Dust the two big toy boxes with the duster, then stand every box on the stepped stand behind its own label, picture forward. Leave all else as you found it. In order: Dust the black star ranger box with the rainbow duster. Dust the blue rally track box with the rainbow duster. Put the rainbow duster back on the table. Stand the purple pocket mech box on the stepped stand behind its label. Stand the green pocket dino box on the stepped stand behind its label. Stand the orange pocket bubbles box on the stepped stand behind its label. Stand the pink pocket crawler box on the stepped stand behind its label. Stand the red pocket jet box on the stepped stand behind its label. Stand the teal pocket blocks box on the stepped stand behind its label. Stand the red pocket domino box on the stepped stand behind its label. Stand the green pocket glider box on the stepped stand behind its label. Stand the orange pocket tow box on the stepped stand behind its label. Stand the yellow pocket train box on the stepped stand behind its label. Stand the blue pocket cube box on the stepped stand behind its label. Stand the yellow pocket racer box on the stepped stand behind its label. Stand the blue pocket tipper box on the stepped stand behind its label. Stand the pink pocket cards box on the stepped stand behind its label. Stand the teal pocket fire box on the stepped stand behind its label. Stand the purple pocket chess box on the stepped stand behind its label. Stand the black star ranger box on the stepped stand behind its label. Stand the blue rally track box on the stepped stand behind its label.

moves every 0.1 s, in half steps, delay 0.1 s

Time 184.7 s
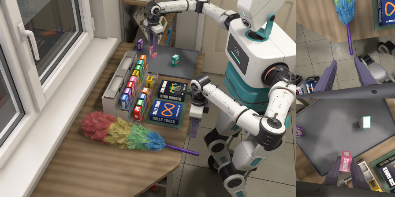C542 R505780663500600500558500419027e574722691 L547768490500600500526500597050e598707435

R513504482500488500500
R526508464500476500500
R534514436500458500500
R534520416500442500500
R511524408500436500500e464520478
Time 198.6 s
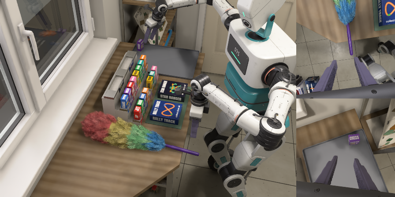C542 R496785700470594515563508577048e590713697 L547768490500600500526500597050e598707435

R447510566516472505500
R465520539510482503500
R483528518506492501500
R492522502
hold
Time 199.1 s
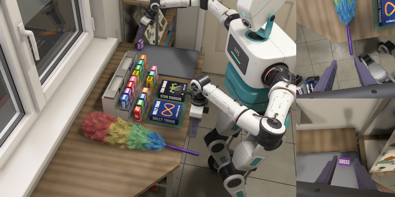C542 R484789715464592518545500589048e583719695 L547768490500600500526500597050e598707435

hold
R500500500
R500502500
R500514500
R500528500
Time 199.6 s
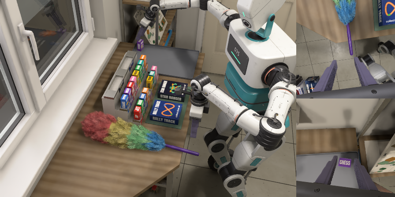C542 R484790715464591518545500589048e582719695 L547768490500600500526500597050e598707435

R500540500500498500500
R500544500
R501540498
R498530499
R500516500
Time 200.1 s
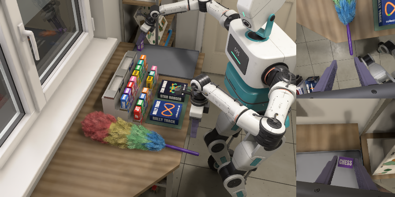C542 R484801715464591518544500590048e581721694 L547768490500600500526500597050e598707435

hold
hold
hold
R500500500500500500497
R500500500500500500496
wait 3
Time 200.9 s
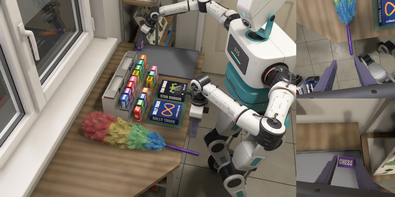C542 R484802715464591518544499590047e581722694 L547768490500600500526500597050e598707435

R500500500500500500497
hold
R500500500500500500497
hold
hold
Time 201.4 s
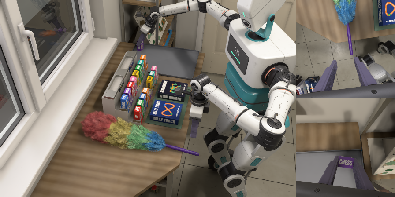C542 R484802715464591518544499590040e581722694 L547768490500600500526500597050e598707435

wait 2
R500476500
R500450500
R500422500
R500410500
R499422502
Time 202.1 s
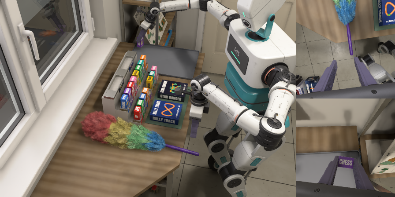C542 R484792715464591518544500590039e582720695 L547768490500600500526500597050e598707435

R500446500
R500474500
R500492500
hold
hold
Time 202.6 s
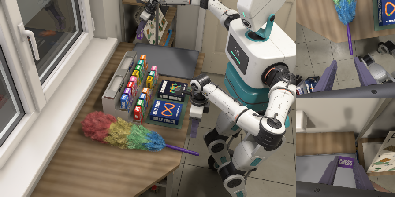C542 R484779715464591518544499590039e583718695 L547768490500600500526500597050e598707435

R501506479500496500500
R503514455500492500500
R507522430500490500500
R507528411500488500500
R508532397498484499500
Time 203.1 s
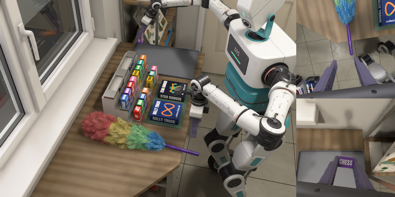C542 R485782706463591517539499592039e585717696 L547768490500600500526500597050e598707435

R510534394498484499500
R509534403498486499500
R506536420498488499500
R504536451500492500500
R502536478
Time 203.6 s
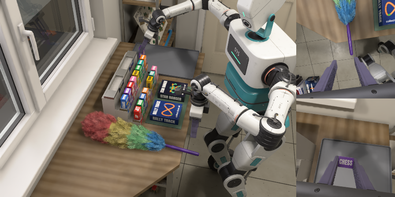C542 R487792679461592511526500597039e584719695 L547768490500600500526500597050e598707435

R502522492
R500506500497498501500
hold
R499500502500500500500
R500500500
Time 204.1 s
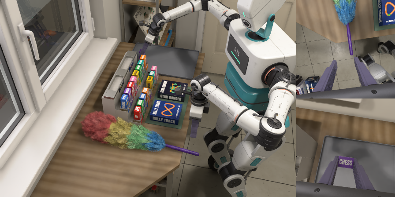C542 R487796677461592510525500597039e583720695 L547768490500600500526500597050e598707435

hold
R500502500
R500514500
R500526500
R500526500
R500520500
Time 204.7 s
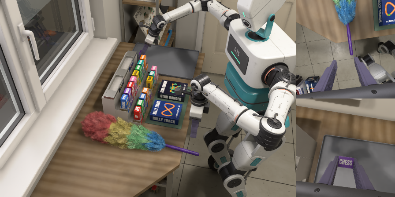C542 R487799677461592510525500597039e583721695 L547768490500600500526500597050e598707435

R500510500
hold
hold
R500500500500500500511
hold
hold
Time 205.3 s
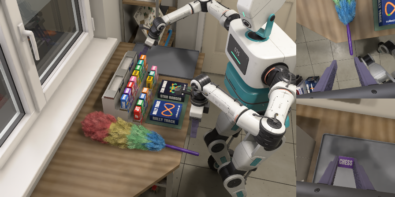C542 R487802677461592510525500597039e582721695 L547768490500600500526500597050e598707435

hold
hold
hold
R500476500498504499500
R500452500497510498500
R500444500485534494500
